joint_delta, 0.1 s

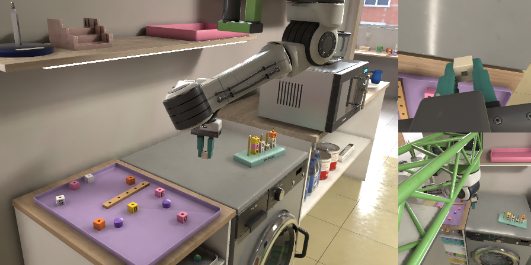R joints -75 70 109 122 -63 -86 13, 632 45 126, 0 0 -100, -90 -43 0, 23. Torso joints 579. Base. Camera -88 896 624, 62 -70 -35, -74 -67 3

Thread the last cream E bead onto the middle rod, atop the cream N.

R592484482513503471452490
